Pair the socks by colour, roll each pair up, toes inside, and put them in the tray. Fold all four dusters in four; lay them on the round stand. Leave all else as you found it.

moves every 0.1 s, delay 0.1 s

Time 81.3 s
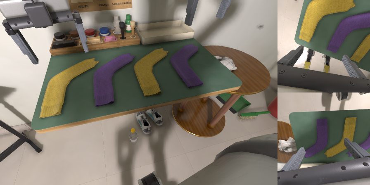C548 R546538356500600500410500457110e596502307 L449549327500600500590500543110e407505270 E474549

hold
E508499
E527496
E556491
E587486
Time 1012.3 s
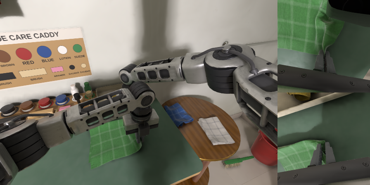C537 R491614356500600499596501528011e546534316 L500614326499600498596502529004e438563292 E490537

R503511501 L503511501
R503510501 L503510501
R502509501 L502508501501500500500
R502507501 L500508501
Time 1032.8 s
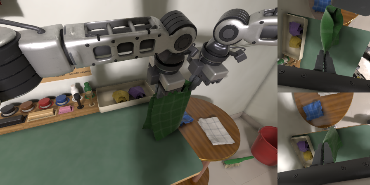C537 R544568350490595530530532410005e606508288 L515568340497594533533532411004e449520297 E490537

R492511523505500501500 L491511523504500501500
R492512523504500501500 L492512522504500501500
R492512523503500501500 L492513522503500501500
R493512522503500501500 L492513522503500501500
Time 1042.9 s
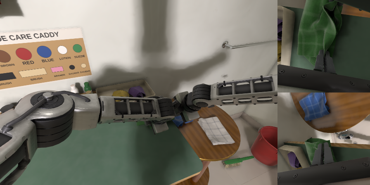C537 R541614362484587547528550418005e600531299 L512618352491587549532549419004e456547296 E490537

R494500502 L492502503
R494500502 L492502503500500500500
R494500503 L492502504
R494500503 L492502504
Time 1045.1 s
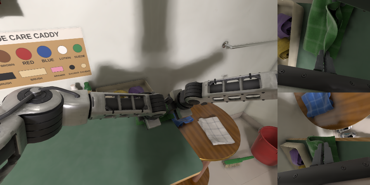C537 R535613366483586549527552419005e596532302 L506616356490585552531552421004e451545297 E490537

R504501503504500501500 L502499503504500501500
R504501504504500501500 L503499504504500501500
R503501504504500502500 L503500504503500501500
R503502504503500501500e501502499 L503500503503500502500
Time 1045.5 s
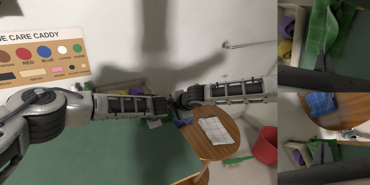C537 R537614367482582554526557422005e598533301 L507615358488582556531557424004e453545296 E490537

R504502503502500501500e500500500 L503499502503500501500
R503502502502500501500 L503499502
L501500502501500500500
R500500501
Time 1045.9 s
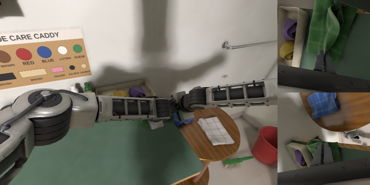C537 R538615368481580557525560424005e599534300 L508615359487580559531560426004e455546296 E490537

hold
hold
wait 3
R500500500500500500520 L500500500500500501520
hold
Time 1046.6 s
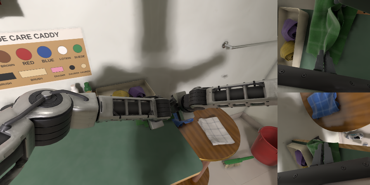C537 R538615369481580557525560424005e599534300 L508615359487580559531560426004e455546296 E490537

L500500500500500500500
hold
L500500500
hold
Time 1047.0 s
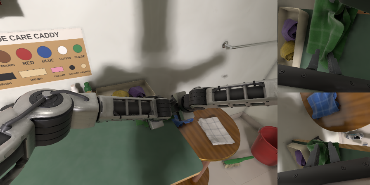C537 R538615369481580557525560424025e599534300 L508615359487579559530560426024e455546296 E490537

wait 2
R501499497 L501500497
R502498495 L502499495
R502497493 L502497493
R503496491 L503495491
R504495489 L504495489
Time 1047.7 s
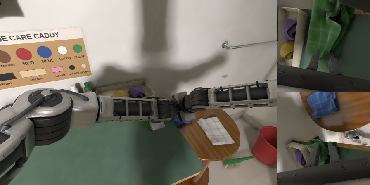C537 R539614367481580557525560424025e600534299 L509615357487579559530560426024e455545296 E490537

R504494489 L504494489
R504493489 L504493490
R503493490 L503492490
R503492491 L503491490
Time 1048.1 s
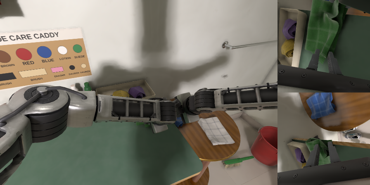C537 R540612362481580557525560424025e604533295 L510612352487579559530560426024e454544296 E490537

R503490492 L503490492e499490501
R504489493 L503490493
R503489494 L502489493
R502489495 L501489494
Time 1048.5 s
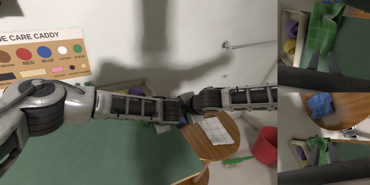C537 R542607358481580557525560424025e608531291 L512607348487579559530560426024e453540297 E490537

R502489496 L500489496
R502491498 L500491497
R501494499 L500494499
R500497499 L500497500
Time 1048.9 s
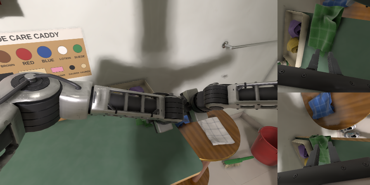C537 R543602356481580557525560424025e609530290 L512603346487579559530560426024e452537297 E490537

hold
hold
L500500500
R500500500500500500540 L499499500500500500510
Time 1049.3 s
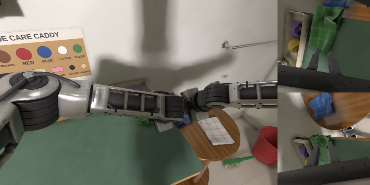C537 R543602356481580557525560424025e610530289 L512602346487579559530560426024e452537297 E490537

R502497502501499501540 L495495497501500500500
R505493504501498501540 L490489494501501500500
R508489506502496502515 L483482490502503501500
R509487507502495503500 L478477488503504502500
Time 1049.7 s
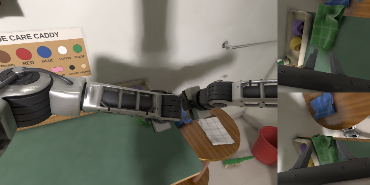C537 R544600357478579557526561426076e611530288 L509599345487579560529561427034e449535298 E490537

R510485507502495503500 L476474486503504502500e471476499
R509484508502495503500 L475473485503504502500
R509485508503494504500 L474472486503504503500
R509487508503494504500e505495491 L474472486503504502500
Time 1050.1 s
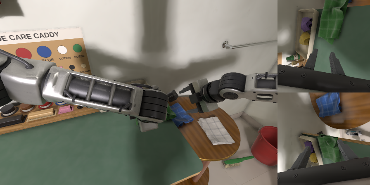C537 R548593361470576558529565430076e614528283 L498587338489575565523566428034e437526298 E490537

R508488507502495503500e504497493 L474472486503503502500
R506488507502495503500e505501492 L474471487503503502500
R506490506502495503500e503503495 L475471488503503502500
R506490506502496502500e503503495 L474471490502503502500
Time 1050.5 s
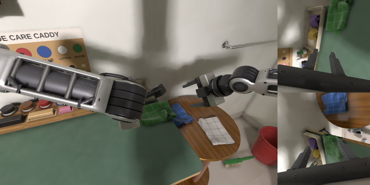C537 R552588364461572558531569435076e617528279 L487575333491571569517570430034e424517294 E490537

R505491506502496502500 L473470492502503502500
R504491507502496502500 L472471493502503502500
R503491507502496502500 L472471495502502502500
R503492506502496502500 L472471496502502502500
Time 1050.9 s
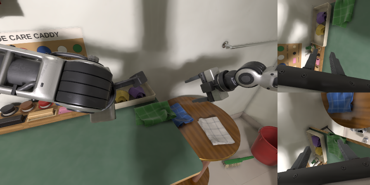C537 R554584367456569557533572439076e618528277 L475562329492569572512573432034e410509287 E490537

R503492506501496502500 L471470498502503502500
R502492506501497502500 L471470499503503501500
R501494506502497502500 L473472500503502501500
R501495506502497502500 L475474500502502502500e478494474
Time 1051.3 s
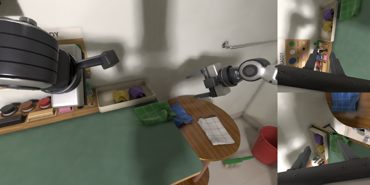C537 R555580369451566556534574442076e618529277 L462549328494566575508575435034e396505275 E490537

R501497504501497502500 L480479501501502501500e483495477
R499498502501498502500 L485485501501501501500
L492492501
R500500501
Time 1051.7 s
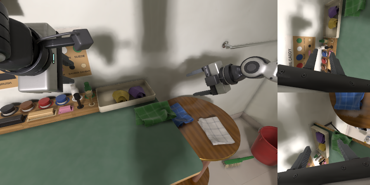C537 R555579371447564556534576445076e617529278 L454540328495564576505577436034e388503266 E490537

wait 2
R500500500
R502500499 B500500501
R503500498 L499500499 B501500503
R503500498 L498500499 B501500505
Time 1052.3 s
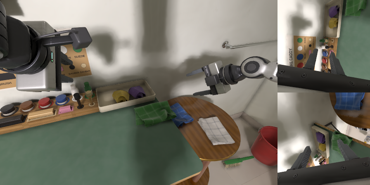C537 R555579371447564556533576445076e617529278 L454540328494564576505577436034e388503265 E490537

R503500497 L496500499 B502500508
R505500496500501500500 L496500498500499500500 B502500510
R508500495500502499500 L497500498 B502500512
R511500494500502500500 L497500499500499500500 B503500513
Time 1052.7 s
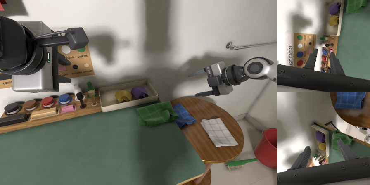C537 R557579369447564556533576445076e619530276 L453540328494564576505577436034e387504264 E490537

R512500492500502500500 L497500498500499500500 B503500515
R513500491500502500500 L497501499500499500500 B503500517
R515500490500503500500 L497500498500499500500 B504500519
R517500489500503500500 L497500498500499500500 B504500520
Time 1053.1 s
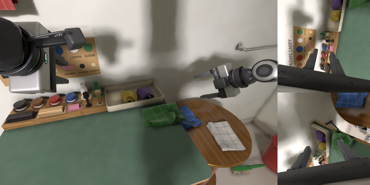C537 R563579365449564558531576443076e621531270 L451540327493564576506577436034e386504263 E490537

R519500488500504500500 L497500500 B504500521
R520500487500504500500 L498500499 B505500521
R521500486500504500500 L498500499500499500500 B505500522
R521500485500504500500 B505500523
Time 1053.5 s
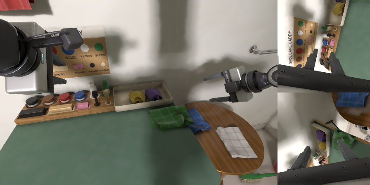C537 R570579361453564561528576442076e624533262 L450540327492564576507577436034e386504263 E490537

R521500484500504500500 L499500499 B505500524
R522500483500504500500 L499500499 B505500524
R522500483500504500500 L499500500 B505500524
R522500482500505500500e501511473 B505501523
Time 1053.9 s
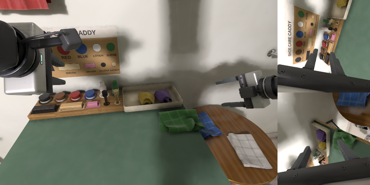C537 R579579354456564564525576440076e626535251 L450540326492564576507577436034e386504263 E490537

R521501482499505500500e501510472 B505501523
R521500482500505500500 B504500522
R521501482500504500500 L501500500 B504500522
R521500482500504500500 L502500500 B504500520
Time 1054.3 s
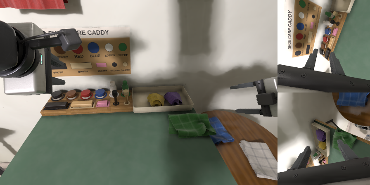C537 R589579346461564567520576439076e626539239 L450541326492564576507577436034e386504262 E490537

R518500483500504500500 L502500501 B504500519
R517500484500504500500 L502500502500501500500 B504500518
R517500484500504500500 L503500501 B503500516
R515500485500503500500 L502500501 B503500514
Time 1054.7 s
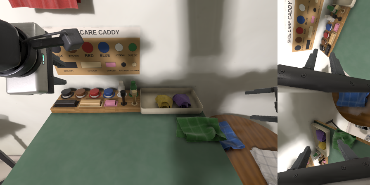C537 R598579337466564569516577438076e624542227 L451540327492564576507577436034e386504263 E490537

R513500486500503500500e495507484 L503500501500501500500 B503500512
R511500488500503500500 L503500502 B502500511
R510500490499503500500 L503500501 B502500509
R509500491 L503500501500501500500 B501500507
